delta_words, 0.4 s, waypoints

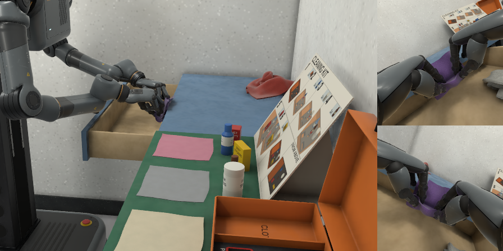R -100 554 1570, 46 85 26, 88 -48 -1, 0, tips 18 37 123, 24 53 126, 6 52 122, -14 42 56. L -93 557 1634, 35 85 -40, -83 47 29, 0, tips 17 -39 124, 24 -55 126, 6 -55 123, -14 -43 56. Base. Camera 1336, 1 36 93, 100 -3 0

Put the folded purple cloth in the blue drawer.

R left 9 down 41 tipleft 3t504532484i498479490m500490494r500500500 L left 19 down 58 away 1 tipaway 1 tipleft 6t505466483i498523490m500511494r500501501 B500500500
